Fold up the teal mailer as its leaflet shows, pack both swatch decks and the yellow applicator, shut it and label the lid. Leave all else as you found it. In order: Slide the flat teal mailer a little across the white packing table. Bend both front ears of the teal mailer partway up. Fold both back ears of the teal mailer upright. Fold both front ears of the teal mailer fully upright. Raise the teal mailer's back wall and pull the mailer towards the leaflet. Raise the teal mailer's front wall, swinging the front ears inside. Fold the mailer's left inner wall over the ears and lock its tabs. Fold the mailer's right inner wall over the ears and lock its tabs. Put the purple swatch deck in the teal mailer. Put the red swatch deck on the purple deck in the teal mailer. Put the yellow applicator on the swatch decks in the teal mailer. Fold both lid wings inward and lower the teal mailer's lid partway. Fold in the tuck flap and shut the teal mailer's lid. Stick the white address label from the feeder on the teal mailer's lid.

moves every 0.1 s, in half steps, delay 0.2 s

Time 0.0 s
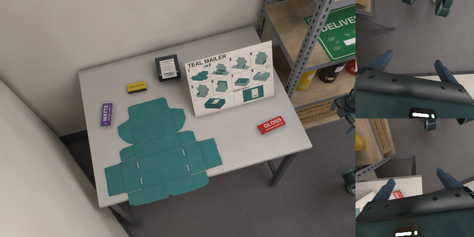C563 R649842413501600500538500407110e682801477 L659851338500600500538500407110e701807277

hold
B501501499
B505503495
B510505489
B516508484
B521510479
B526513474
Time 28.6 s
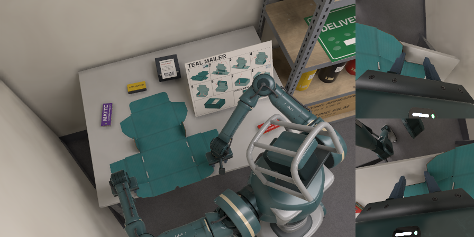C563 R516877381504600501405504470049e559786428 L411875346496600499405496469048e446806281

R481474495 L518486506
R474466493 L524480507
R468466490 L528478508
R466472489 L530482509
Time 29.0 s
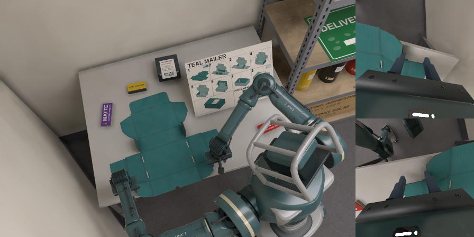C563 R515873381504600501405504470049e559785428 L412872347496600499405496469048e446806281

R467480491 L529486510
R478492495 L521496506
R490498498
hold
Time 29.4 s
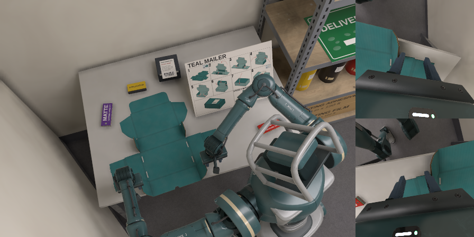C563 R509867379503600500405503470050e558783426 L418868348497600499405497469049e446805280

hold
hold
R482496497 L517496504
R464496491 L536494509500502500500
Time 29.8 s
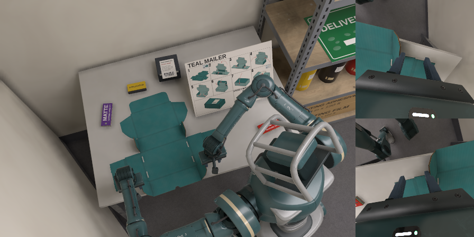C563 R508867379503600500405503470050e557783425 L418868348497600499405497469049e446805280

R453504484 L547502513e498494501
R452514482 L548514515
R453520484 L548520515
R456524487 L547524513
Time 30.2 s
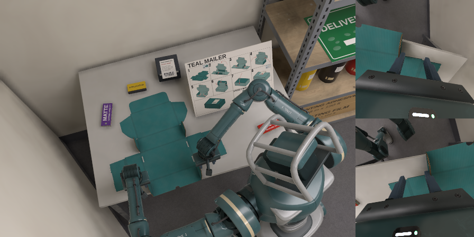C563 R501867377503600500405503470050e553785422 L425868351497600499405497470049e446804279

R461530488 L541530513
R468536490 L532536510
R478540492 L521542506502500499500
R486540496 L514542504
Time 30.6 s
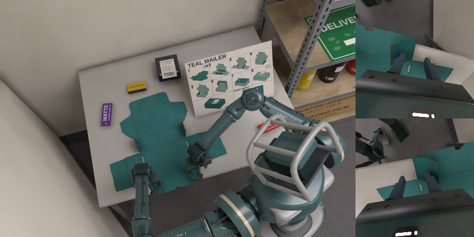C563 R491874374503600501405503470050e546793414 L435874354497600499405497470049e446806281

R493526498 L506526501
R500504500e498512501 L500506500
R501472502e505496509 L499472498
R503434503e511472514 L497434500
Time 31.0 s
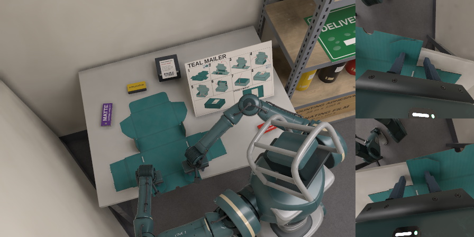C563 R489878373502600501405502470050e545796412 L437879354497600500405497470049e445807282

R505408512503500500500 L494412508
R503410523 L494416521
R490440554504500502500 L499450550504500499500
R478474583507500502500 L508486576508500501500
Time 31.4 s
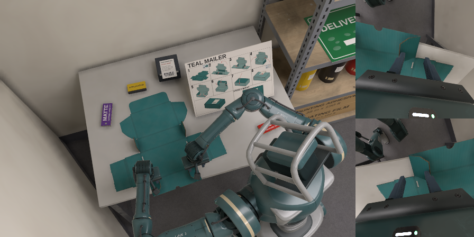C563 R490864374502600502405502470050e547791414 L436865355497600500405497470049e446805281

R472496595508500504500 L522518583508500501500e487502563
R471502597508500504500 L531540576508500501500
R472504598508500504500 L539552566508500501500
R472504598508500504500 L538552556508500501500
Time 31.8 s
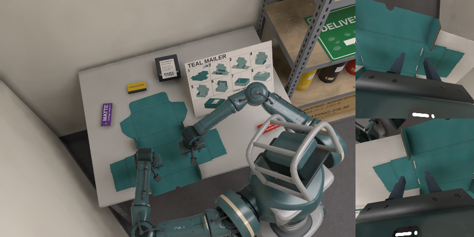C563 R485859392500600506405502470050e551787419 L439864371497600505405499470049e443804292

R469506598509500505500 L525534534507500499500
R469504598509500505500 L509512511
R471502597509500505500
R474504591508500504500
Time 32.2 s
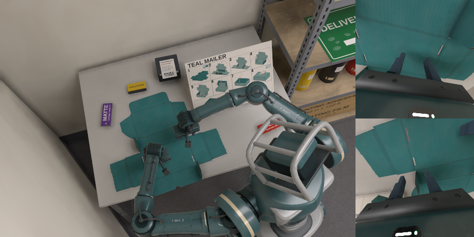C563 R479860413497599512405501470050e552790421 L445873380497599510405500470049e442808301

R484504557507500502500
R494500518
hold
hold
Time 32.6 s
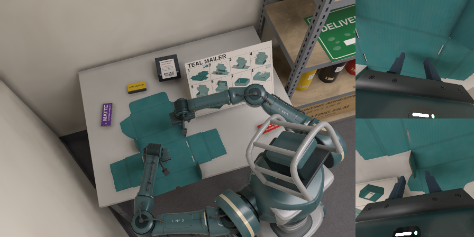C563 R475860428495598517405500470050e551794421 L445873380497599510405500470049e442808301

hold
hold
R497518503497500500465 L498522501498500501538
R495536507494500499500 L497542503
R497542505 L498544501500500500500
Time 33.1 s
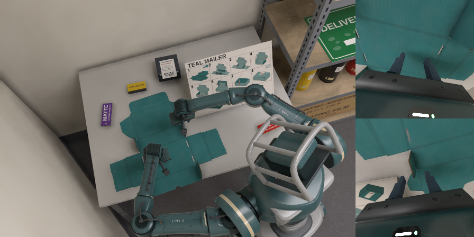C563 R475860428495598517405500470050e551794421 L445872380497599510405500470049e442808301

R498536501 L498532501
R502528499 L502524499
R500522500 L500522500
R498514501
